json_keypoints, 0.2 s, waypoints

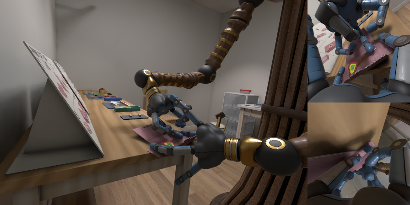R 540 -91 16, -32 64 -69, -31 62 72, 13, tips 0 2 177, 35 0 132, 0 35 132, -34 0 132. L 582 -75 10, 44 -88 -18, -89 -45 0, 156, tips 0 88 179, 146 0 157, 1 -88 179, -146 0 158. Camera 841 352 211, -39 -91 -15, -92 38 7
{"right": {"points": [579.0, -168.6, 99.1, 545.5, -101.7, 3.8, 535.2, -81.1, 27.7], "thumb": [0.0, 1.7, 177.5], "index": [34.5, 0.2, 131.8], "middle": [-0.1, 34.5, 131.8], "ring": [-34.0, 0.2, 132.3]}, "left": {"points": [528.8, 30.7, 32.0, 503.3, -114.3, 10.5, 660.3, -35.3, 10.0], "thumb": [0.0, 87.7, 179.0], "index": [145.9, -0.4, 157.4], "middle": [0.9, -87.6, 179.2], "ring": [-145.9, 0.3, 157.6]}}

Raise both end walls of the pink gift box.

{"right": {"points": [576.2, -163.8, 100.3, 543.2, -98.1, 3.7, 531.8, -75.1, 30.4], "thumb": [0.0, -2.2, 179.8], "index": [34.6, 0.2, 131.7], "middle": [0.0, 34.6, 131.8], "ring": [-33.9, 0.2, 131.8]}, "left": {"points": [529.2, 30.9, 28.9, 502.8, -114.3, 6.0, 661.7, -34.4, 6.6], "thumb": [0.0, 88.2, 178.9], "index": [145.7, -0.4, 157.3], "middle": [-7.1, -89.6, 178.2], "ring": [-146.0, -0.2, 157.6]}}
